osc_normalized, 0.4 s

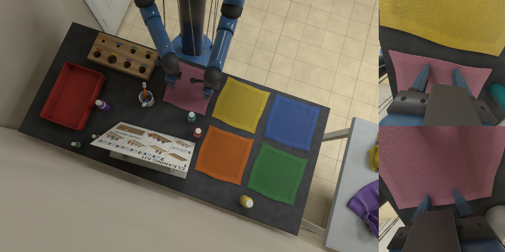R 389 -25 21, 0 -1 -100, 98 -18 0, 57. L 425 171 22, -1 0 -100, 98 -19 -1, 57. Base. Camera 832 134 1188, -17 -3 -98, -16 99 0

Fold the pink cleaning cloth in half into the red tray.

[0.004, 0.004, -0.033, 0.000, 0.000, 0.000, -0.21, 0.000, 0.000, -0.020, 0.000, 0.000, 0.000, -0.21, 0.000, 0.000, 0.000]
